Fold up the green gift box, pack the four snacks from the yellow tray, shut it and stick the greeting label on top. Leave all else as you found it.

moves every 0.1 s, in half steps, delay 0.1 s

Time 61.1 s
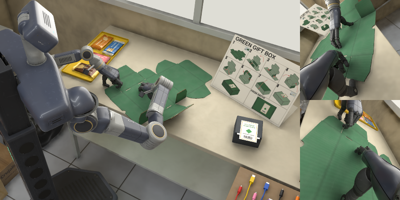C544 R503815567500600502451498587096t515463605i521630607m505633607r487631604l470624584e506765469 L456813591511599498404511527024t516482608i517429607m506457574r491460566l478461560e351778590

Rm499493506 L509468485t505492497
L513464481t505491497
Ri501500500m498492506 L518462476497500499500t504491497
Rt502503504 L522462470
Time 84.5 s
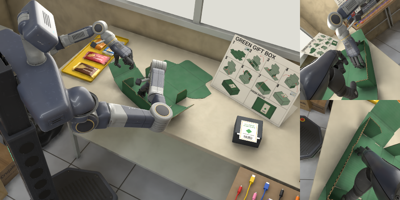C544 R504805554520592465444540573096t514463606i522630607m505628609r487631604l470624584e512748478 L474776588515598485413521545034t515487609i515420611m506457574r490460566l478461560e375760611

Rm497507499 L533498514494468520500
L533500515494468520500
L533500515494468520500
Rm497508499 L533500514495468522500e539460513
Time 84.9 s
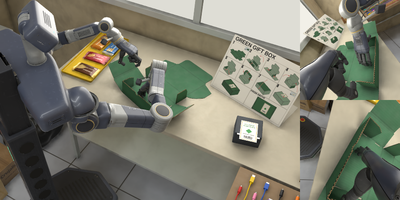C544 R504805554520592465444539572096t515463606i522630607m505628609r487631604l470624584e512748478 L481776591504598482403508522034t515487609i515420611m506457574r490460566l478461560e383753615

Rm497508498 L531498514494468520500e540460510
Rt502503503m497509498 L532498516494468520500e541462508
Rm496509497 L532500516494470520500
L533500515494470520500
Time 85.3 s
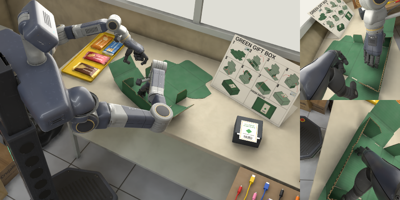C544 R504805554520592466443539573096t515463606i522630607m505628609r487631604l470624584e512748478 L487775595493597476400492498034t515487609i515420611m506457574r490460566l478461560e392745616

Rm496510497 L533500514494468520500
L531500514494468520500
Rm496510496 L532500516496468520500
Rm496510496 L532500516497470521500
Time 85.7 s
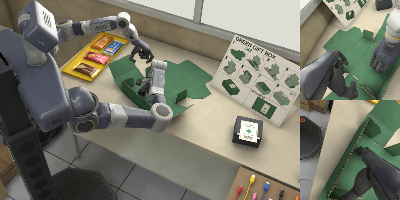C544 R504805554520592466443539572096t515463606i522630607m504629609r487631604l470624584e512748478 L494775598484594469406476476034t515487609i515420611m506457574r490460566l478461560e403739615

R498528496m496511496 L532500516494470520500
L532500516494468520500
Rm496511495 L532500516494468520500
L532500516494470520500
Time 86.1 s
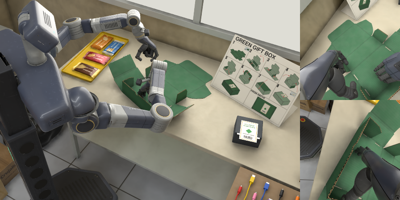C544 R504805554520592466443539572096t515463606i522630607m504629609r487631604l470624584e512748478 L500775601478589460419460456034t515487609i515420611m506457574r490460566l478461560e414734611

L530502517494470520500e557470470
Rm496510496 L530500517497468521500
Rt502504504m496509497 L530500517497468521500
L529502515496472520500
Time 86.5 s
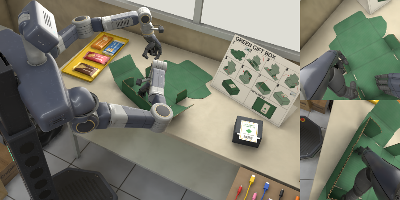C544 R504805554520592465443540572096t515463606i522630607m504632607r487631604l470624584e512748478 L507775604475583450439447441034t515487609i515420611m506457574r490460566l478461560e428728603

L518502510496482511500
Rm497508497
hold
L499500503
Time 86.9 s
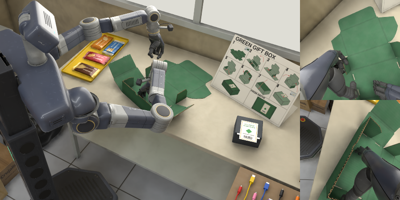C544 R505805554520592465443540572096t515463606i522630607m504632607r487631604l470624584e512748478 L510775605475580446450441436034t515487609i515420611m506457574r490460566l478461560e433726599

Rm497507498
Lt500504504i500493502m500499505r500500501
Lt501517510i501477504m499490522r500498514l501502506
Lt501532508i503463501m498455540r498475542l499494529
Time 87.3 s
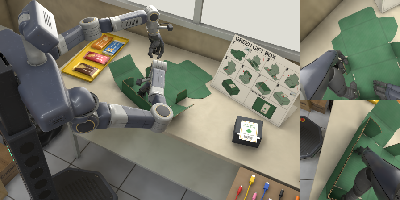C544 R504805554520592465443540572096t515463606i522630607m504632607r487631604l470624584e512748478 L510775606475580446450442436045t516493614i515411614m506455582r490460569l479461561e433726599

Lt500541495i505464495m498423529r497433545l495460544
Rm497506498 Lt497532488i505474492m499425508r497415522l488422524
Rt502505503m498506498 Lt498517489r500441500l492425497
Lt500505495r501476492l496457481
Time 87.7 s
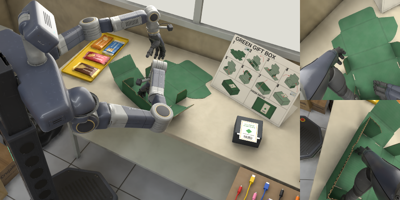C544 R504805554520592465443540572096t515463606i522630607m504631607r487631604l470624584e512748478 L510775606475580446450442436096t514535609i520372608m504373610r487380611l469391599e433726599

Rm498506499 Lt501502497r501489494l501485485
L500506500r500492495
Rt502506505 L500532500t500500499l500495494
Rm498506499 L498560501
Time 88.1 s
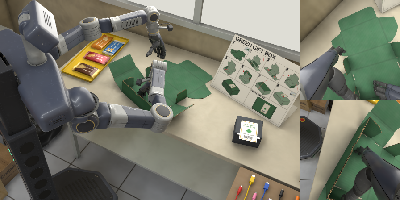C544 R504805554519592466443539573096t515463605i522630607m504631608r487631604l470624584e512748478 L510777605475580446449442436096t515536606i521371607m504370608r487369605l470378587e433728599

L499572503l499497496
Rt502506505 L499572503
Rm498505499 L497564497
L493552494
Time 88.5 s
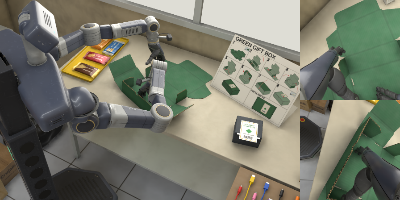C544 R504805554519592466443539573096t515463605i522630607m504631608r487631604l470624584e512748478 L510792605475580446450441437096t515536606i521371607m504370608r487369604l470377585e432736599

L488542492e487518510
L486534489500498500500
L490520487500492500500
L493510485500486500500
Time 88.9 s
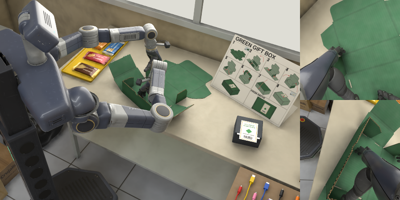C544 R504805554520592466444539573096t515463605i522630607m504631608r487631604l470624584e512748478 L507799603477580445451441435096t515536606i521371607m504370608r487369604l470377585e428739601

L492504484500482500500
Rt502507505 L492502484500480500500
L496498482502476499500
Rm497504499 L498492481505472497500
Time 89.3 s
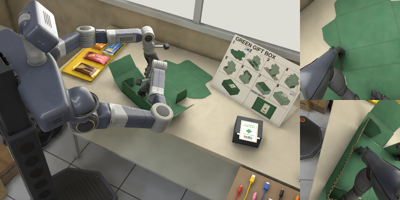C544 R504805554519592466443539573096t515463605i522630607m504631608r487631604l470624584e512748478 L507800599486581443461443428096t515536606i521371607m507367606r487369604l470377585e424741604

Rm497504499 L494486477509474496500m497503502r501501501
L487482475512478497500m496504503
Rt501507506 L477482469514486496500m495505504e480484518
L470484463515494495500m495506504r502503502e473488519
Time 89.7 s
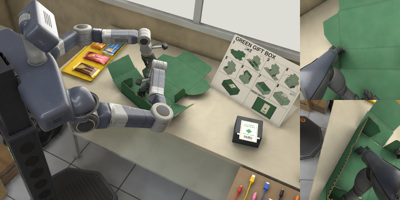C544 R504805554520592465443539572096t515463605i522630607m506632607r487631604l470624584e512748478 L505796595497586450470451418096t515536606i521371607m508368607r485366602l470377585e419739608

Rm495503501 L466490460517498494500m494504503e476494515
Rm495502501 L466496459517500494500r504506504e479498512
Rm494501502 L463504458517504494500m493502501r505508505e481498511
L458514457517510494500m493501500r505509506e480504509
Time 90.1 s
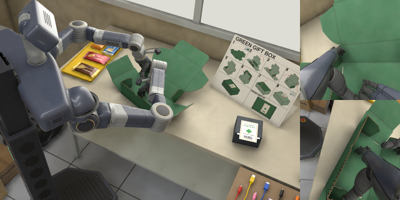C544 R504805554520592465443539572096t515463605i522630607m505633607r487631604l470624584e512748478 L498795588502593463467465412096t515536606i521371607m506372610r485364600l470377585e414738611

Rm494500502 L459522459515518495500m493500499r506511507e480506509
L463528458513524494500r506512508e478506510
Rt502507506m494499502 L465534463508530494500m495499499r507513509
L470536468505532496500r508515510
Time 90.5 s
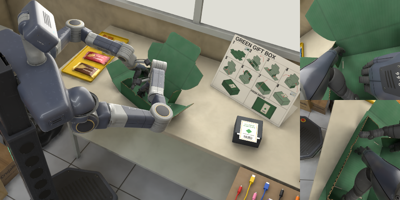C544 R504805554520592465443539572096t514463605i522630607m504633607r487631604l470624584e512748478 L490799581501597475451479415096t515536606i521371607m503370608r483363600l470376585e409739613

Rm495498502 L477534473498526501500r509516510
L483532477491520504500r510517510
Rm495498502 L487536477489520505500m496501501r513517510
L492534482488520503500r515516509l500499498
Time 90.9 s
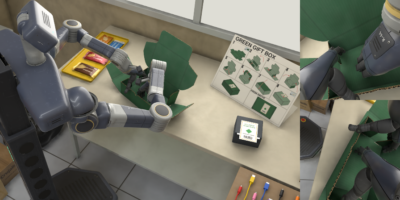C544 R504805554520592465443540572096t514463606i522630607m503632607r487631604l470624584e512748479 L485803577497597477439480423096t516537605i521371607m504369607r479369603l469377585e406740614

Rm496498503 L497526488t499499501r517515508
Rt504507505 Lt499499501m494502501r518513507l501499498
Rm496497503 L503516497490504502500r518510504l500497497
Lr519507503l500496495
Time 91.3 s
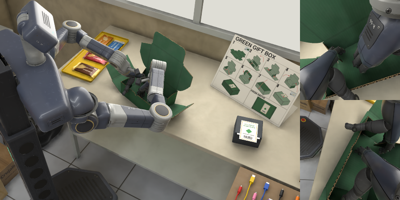C544 R504805554520592465443539572096t514463605i522630607m503632607r487631604l470624584e512748479 L485804576495597477436480426096t515536606i521371607m506369607r480375608l469377587e406741614

Rm496497503 L501516497m493503502r520506502l500497496
Rt504508506 L498520496489502501500m492503502r520505501l501499499
Rm497496503 L497526497489498501500r521504500
L495528498r522503500
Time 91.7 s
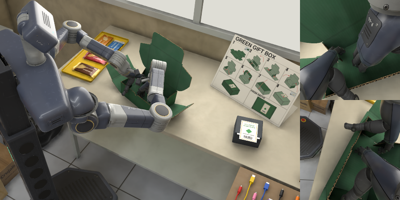C544 R504805554520592465443539572096t515463605i522630607m503632607r487631604l470624584e512748479 L484805576496597477437480425096t515536606i521371607m506370608r482374607l469375583e406741614

R506524495m497496504 L493530499489498501500r523503500
R507508497 Lm491502501r523503500
R513488499m497495504 Lr521504500
R522464496 Lr522504499
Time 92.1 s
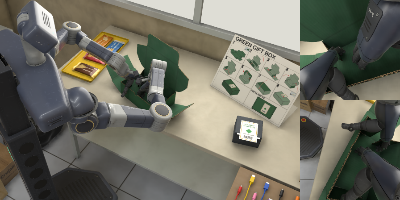C544 R505804553520591464443541572096t517467608i522630607m501628611r487631604l470624584e512747479 L483806575496597477438480424096t514536606i521371607m505371609r483372607l469375583e406742613

R528442489m502501499 L501522502489502501500t501500501m491501500r523503499
R537430476t498496498m503503498 Lr523503499
R547430463t497494496m503503498e515460471 Lr524503499
R555434457504500500500t497494496m501501498e516460458 Lm492500500r524504498
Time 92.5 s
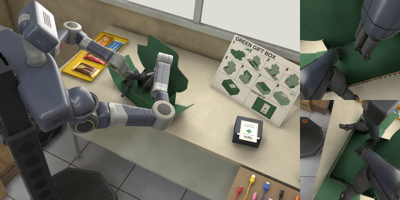C544 R513790549519591464444540572096t516467609i522630607m504630609r487631604l470624584e515741475 L483806575495597476439478424096t514536607i521371607m503371609r484370606l469375583e405742614

R557440456509500500500e512474448
R552458456520498500500 Lt501500500r524504498
R548476460529498502500t500499499 Lm493501500
R545488464534498502500 Lt501500499r525503499
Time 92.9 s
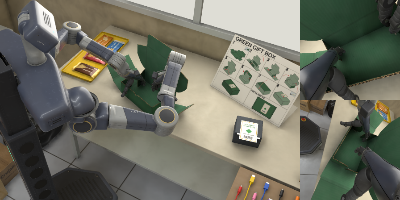C544 R524780540519596478443529577096t515464607i522630607m504630608r487631604l470624584e517740460 L483806575495597476439478424096t514536607i521371607m503369608r483370605l469375583e405742614

R542494467536498501500
R540496468536496501500 Lm493501500
R540494468536496501500e479536439 Lt501499500r525503498
R540494468533498500500 Lm494501500
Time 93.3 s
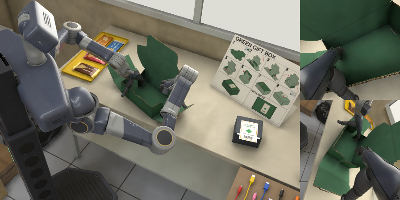C544 R533778533518598506441506580096t515464606i522630607m504630608r487631604l470624584e513748446 L483806575495597476439478424096t515537606i521371607m503370608r483370605l469375583e405742614

R540496468533498500500
R542496467536498501500
R542496467536498501500
R540496468535498499500 Lt502498502
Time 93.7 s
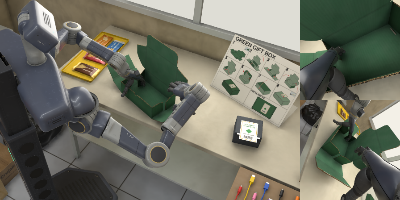C544 R543777527517593532440484578096t515464606i522630607m504630608r487631604l470624584e507757437 L483806575495597475439477424096t515537605i521371607m503370608r483370605l469375583e405742613

R540498468535498499500
R540498468536496501500e482526490
R538498472531496501500 Lm495500500
R524500485520498500500 Lt501498502
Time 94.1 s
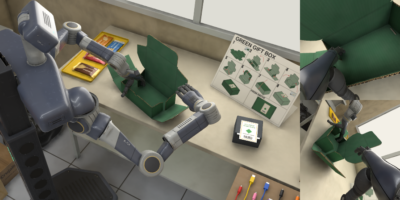C544 R551775521515581556438464570096t515464606i522630607m504630608r487631604l470624584e503763435 L483806575495597475439477424096t515537606i521371607m503370608r484370605l469375583e405743614

R507500497
hold
Lt501498501
Lm494501500
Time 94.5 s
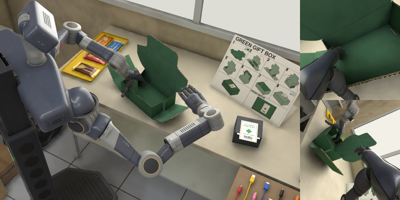C544 R552775520515580558438462568096t515464606i522630607m504630608r487631604l470624584e503764436 L483806575495597475439477424096t515537605i521371607m504369608r484369605l469375583e405743614

hold
R500502504 Lr525503498
R501502506
R501502506
Lt501497502
hold
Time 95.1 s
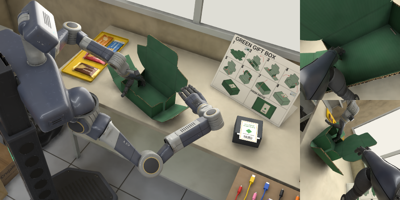C544 R552775521515580558438462569096t515464606i522630607m504630608r487631604l470624584e503764436 L483806575495597475439477424096t515537605i521371607m504370608r484369605l469375583e405743614

Lt501497503
Ri500499501
Rt500504505i500494506m500498503r500499501
Rt500512511i500490510m500490509r500493506l500498502 Lm493501500
Rt500519514i500483513m500486512r500485512l501492509
Rt500519511i500482511m500484512r500483513l501488512
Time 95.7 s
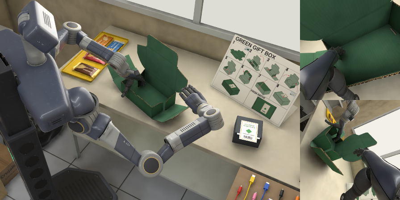C544 R552775521515580558438462569096t515475617i522620617m504622616r487624610l470620589e503764436 L483806575495597475439477424096t515536607i521371607m504370608r484369605l469375583e405743614

Ri500486507m500487508l501488511 Lt501498501
Rt500507503m500490505r500491506
Rr500493504l501493505
hold
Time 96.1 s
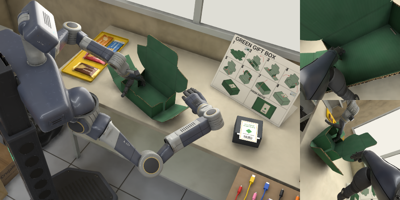C544 R552775521515580558438462569096t515488623i521607624m504607625r487610621l471608600e503764436 L483806575495597475439477424096t515537606i521371607m504370608r484369605l469375583e405743614

R505514496t500508502i500487502m500491501r500490501l501492505
R515540480501502502500t500512501i500483501m500487500r500487500l501490505 Lm493500501
R521560475502504504500t500514501i500485501m500488500r500489500l500491504
R513566485505502506500t500511500i500496500m500488500r500489500l500492504
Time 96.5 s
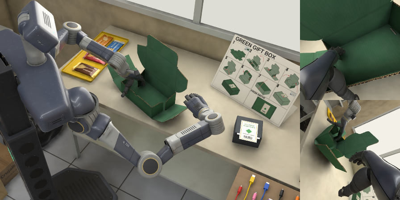C544 R555783517515580559439461569077t515500625i521590625m504595625r487596622l472596606e502766436 L483806575495597475439477424096t515537606i521371607m504369608r484369605l469375583e405743614

R504566498508500507500t500504500i500497500m500495500r500495500l500494503e489520509
R497564503508500507500t500503500m500495500r500496500e490520511
R492548510507500506500t500508500i499494500m500499500r500498500e490520511 Lm493502501
R482520524t500501500i500499500m500498500e487516506 Lm493502500
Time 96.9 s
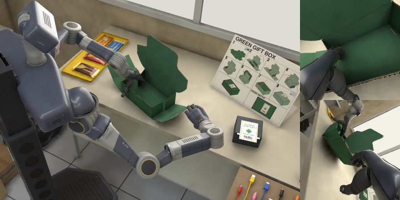C544 R555796518511576564442453566066t515506625i521587625m504588625r488590622l472590609e499771439 L483806575495597475439477424096t515537606i521371607m504369608r484369605l469375583e405743614

R475502531501500502500i500501500 Lm493503500
R468498537503500503500t500497500r500499500
R466500540507500506500
R467502544511500510500
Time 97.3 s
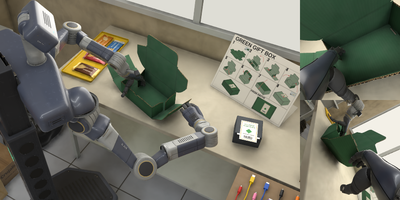C544 R548796525509575566443450565066t515506625i521587625m504587625r488588622l472590609e496775440 L483806575495597475439477424096t515537606i521371607m504371608r484369605l469375583e405742613

R465500544515500513500m500501500
R465492543517500514500 L502522504
R466484540515500513500e484518509 L502524504m493500501r525502497
R467482539512500512500e488514508 L502526504m493500500
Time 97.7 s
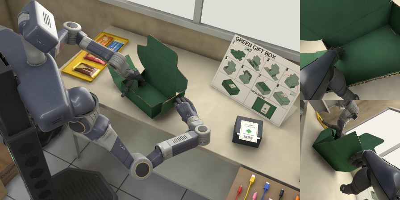C544 R540794534502567574449437559066t515506625i521587625m504588625r488588622l472590609e492780443 L483806575495597475439477424096t515537606i521371607m504370608r484369605l469375583e405743613

R468486541511500510500e485516511
R468492541510500507500e484518514 L502528504
R468498541507500506500i500502500e485516511
R468504541 Lm493501501
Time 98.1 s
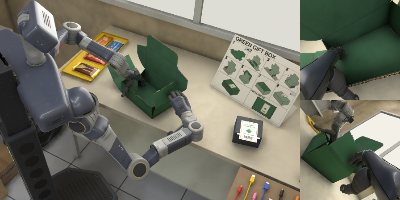C544 R533791542498562579453430554066t515506625i521586625m504588625r488588622l472590609e489783446 L483806575495597475439477424096t515537606i521371607m504370608r484369604l469375583e405743613

R470508540500500500500 L502528504
R473504537496500495500i500502500 Lr525503498
R474502534490500493500
R474502534487500491500i501502500
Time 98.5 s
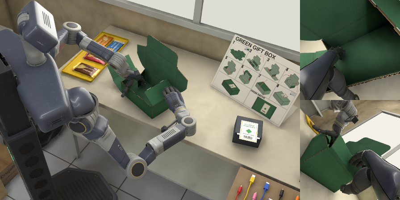C544 R527791550499564577452433556067t515506625i520588625m504588625r488588622l472590609e487785447 L483806575495597475439477424096t515537606i521371607m504369608r484369604l469375583e405743613

R476502533485500487500
R479500532481500482500 Lm493502501
R485500525482500484500i501499500e519484493
R494500511
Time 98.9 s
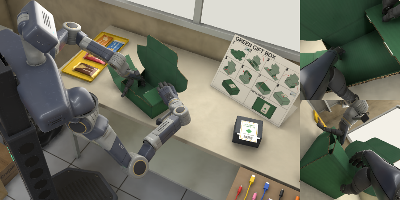C544 R522791555507573568445446563067t515506625i521589625m504588625r488588622l472590609e490783447 L483806575495597475439477424096t515537606i521371607m504369608r484369604l469375583e405743613

hold
Ri501498501 Lm493502501r525503499
hold
R500504504494500496500t500503500i500495500m500495500r500495500l500496500 Lt501497503
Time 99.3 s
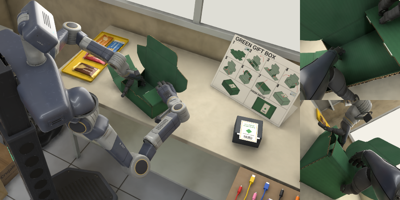C544 R522791555507573568444446564067t515506625i521589626m504588625r488588622l472590609e490783447 L483806575495597475439477424096t515537606i521371607m504370609r484369605l469375583e405743613

R499510507485500487500i500497500l500496500 Lm493502500
R497514508478500481500t500503500i500497500m500495500r500495500l500497500 Lt501497502
R497514508475500479500t500503500i500495500m500495500r500495500l499501499 Lr525503498
R497516508472500478500t500503500m500495500r500495500l499503498
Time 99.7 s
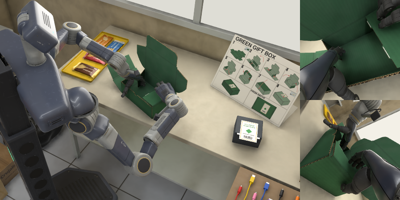C544 R521794556517580557439463570059t515509625i521586626m504582625r488582622l473582611e494779447 L483806575495597475439477424096t515536606i521371607m504371609r484369605l469375583e405743613

R497520508472500478500t500504500i500501500m500495500r500495500l499505498e533466500 Lm493500500
R499522507472500478500t500504500m500495500r500495500l499508498 Lm493499499
R500526504473500479500t500499500m500495500r500495500 Lr525503497
R501528502478500481500t500505500i500497500m500499500r500499500
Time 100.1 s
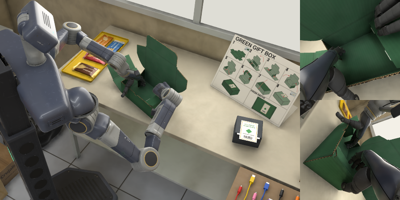C544 R521798556531586540435489575054t515512625i521586626m504576625r488576622l472588610e501772448 L483806575495597475439477424096t515537606i521371607m504370608r484369605l469375583e405743613

R503528501484500485500t501506500i500496500
R504524500490500492500i500496500 Lr525503498
R505520497t500507499i500496500m500496500r500498500
R505518496t500507499i500495500m500495499r500497500
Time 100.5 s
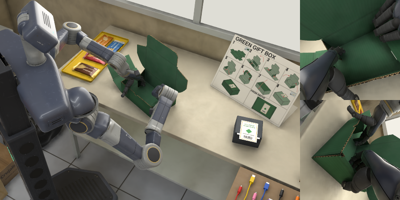C544 R522803555538586533434500575046t515517625i521582626m504576625r488576622l472590609e502771449 L483806575495597475439477424096t515537606i521371607m504369608r484369604l469375583e405743613

R505516496t500506499i500495500m500494499r500496500 Lr525503499
R505512496499500498500t501507499i500494499m501494499r500497500
R503508497501500497500t501507499i500494499m501494499r500497500 Lm493501501
R503504497t500508499i500494499m500493499r500497500
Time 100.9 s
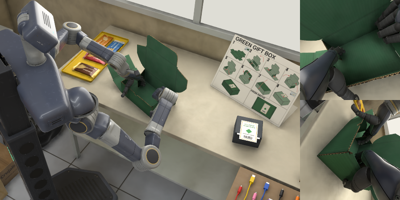C544 R522805554539586534434500575034t515524624i521576625m504571625r488571622l472590609e500773447 L483806575495597475439477424096t515537606i521371607m504370608r484369605l469375583e406743613

R503502497503500497500t500508499i500495500m500493499r500497500 Lr525504498
R502502495505500496500t501509499i500495500m500493499r500497500
R500502496504500494500t502510498i500494499m500491498r500497500
R500502496504500494500t502511497i500492498m500490497r500497500
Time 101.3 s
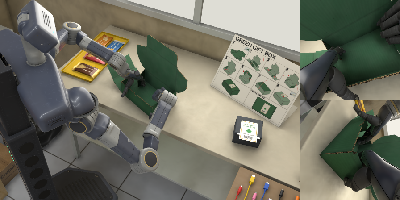C544 R523805553541584536434500575028t514528624i520573625m504569626r488567622l472590609e498774445 L483806575495597475439477424096t515537606i521371607m504369608r484369604l469375583e405743613

R502500495506500493500t502512497i500491498m501489497r500497500
R502498495506500493500t502512497 Lm493501500
R501498493506500493500t502513497i500492499m501490497
R500498496506500495500t502514496i500492499m500489496r500498500
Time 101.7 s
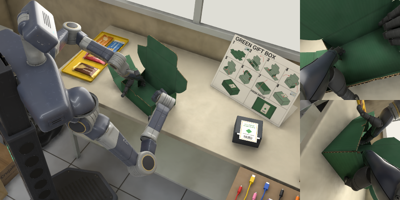C544 R523805552545580540434500575023t515530623i521570624m504566626r488565622l472590609e496777443 L483806575495597475439477425096t515537606i521371607m504370608r484369604l469375583e405743613

R501496497t502515496i500490499m500489496
R500496500t502517495i500490498m500488496r500498500l500499500
R500496500t502518494i500489497r500498500
R500494500t501520494i499488497m500488496r500498500e505492496
